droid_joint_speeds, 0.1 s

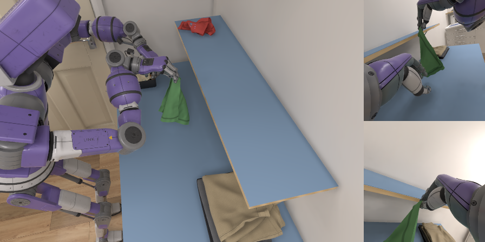R joints 84 -6 -68 101 -29 -115 75, 539 84 1125, 68 -11 -72, 65 -37 67, 0, tips 14 38 125, 20 49 125, 4 47 125, -13 47 121. L joints 57 78 -38 100 -54 56 138, 450 278 996, -7 -38 -92, -66 71 -24, 30, tips 15 -25 124, 21 -69 125, 4 -70 125, -13 -70 122. Torso joints 451. Base. Camera 416 -625 1700, 13 64 -76, 97 -23 -3

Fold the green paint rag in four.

[0.07, 0.01, -0.02, -0.06, 0.08, 0.02, 0.06, 1.00, 0.000, 0.000, 0.000, 0.000, 0.000, 0.000, 0.000, 0.000, 0.000, 0.000, 0.000, 0.000, -0.18, 0.12, -0.06, 0.07, 0.15, -0.41, 0.39, 0.69, 0.000, 0.000, 0.000, 0.000, 0.000, 0.000, 0.000, 0.000, 0.000, 0.000, 0.000, 0.000, 0.000, 0.000, 0.000, 0.00]
